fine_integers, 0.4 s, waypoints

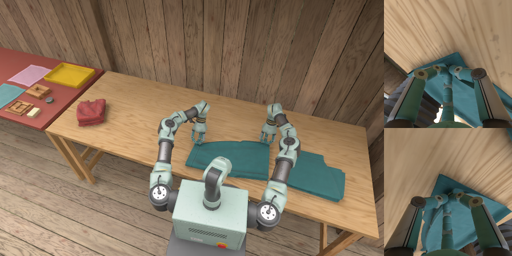R 629 -257 43, -17 3 -99, -98 5 17, 0, tips 0 -8 143, 8 5 143, -6 1 142. L 553 157 37, -37 6 -93, 91 -15 -37, 0, tips 0 11 144, 5 -4 142, -5 -3 142. Base. Camera -390 -35 1226, 66 16 -74, 20 -98 -3
62857,-25729,4326,20892,-22001,-2088,0,0,-799,14290,782,459,14328,-645,133,14199,55296,15745,3679,-21555,-18297,3552,0,0,1078,14400,538,-403,14200,-478,-282,14189,0,0,0

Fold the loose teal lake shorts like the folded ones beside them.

64142,-25885,3171,21021,-22099,-1704,1985,0,1120,13003,-1902,-1052,12109,1842,-1018,12110,56393,15595,2915,-21567,-18312,3518,1986,0,-1020,13061,-1861,1104,12100,1865,1042,12154,19,4,3
